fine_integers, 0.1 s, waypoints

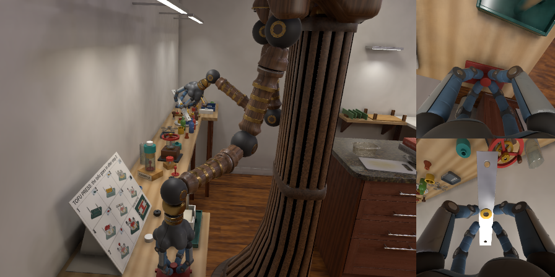R 535 -453 1257, 69 -33 -64, 72 36 59, 44, tips 0 -32 178, 33 2 178, 2 32 177, -31 -2 177. L 416 576 926, 0 0 -100, -45 -89 0, 22, tips 0 21 177, 21 0 178, 0 -21 178, -21 0 178. Base. Camera 293 1374 1659, 3 -94 -33, -100 -5 4
53461,-45289,125709,13981,17945,2298,4409,0,-3179,17774,3335,189,17777,250,3190,17727,-3109,-178,17714,41629,57648,92625,30558,-7208,0,2177,0,2071,17742,2054,-7,17788,2,-2066,17785,-2058,25,17773,0,0,0

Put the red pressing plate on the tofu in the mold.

53463,-45340,125734,13931,18061,2303,2899,200,-1879,17174,1537,-1092,16878,-1034,1685,17021,-1702,1014,17012,41640,57689,93045,30547,-7349,28,646,0,1675,17538,1455,-10,17516,5,-1572,17567,-1561,20,17555,26,-54,-9
